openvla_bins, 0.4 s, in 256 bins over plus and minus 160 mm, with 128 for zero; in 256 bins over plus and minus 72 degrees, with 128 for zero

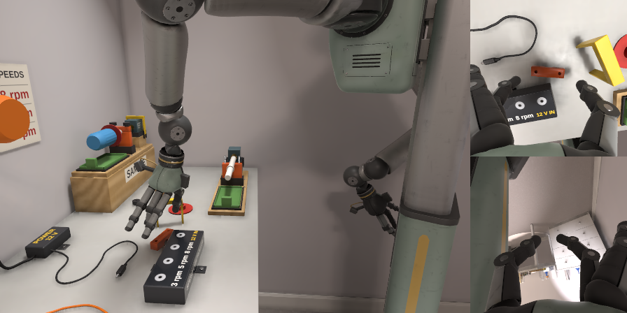R 565 257 1021, 60 80 2, 46 -37 81, 25, tips 0 -22 145, 23 102 129, 0 21 146, -23 101 131. L -184 153 737, -19 93 32, 37 -23 90, 94, tips 0 57 145, 23 -102 129, 0 -55 147, -23 -102 129. Base. Camera 1241, -1 -96 -27

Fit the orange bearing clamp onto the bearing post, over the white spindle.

128 128 128 128 128 128 50 128 128 128 128 128 128 128 128 128 128 128 128 128 132 129 128 128 128 189 128 128 128 128 128 128 128 128 128 128 128 128 128 128 128
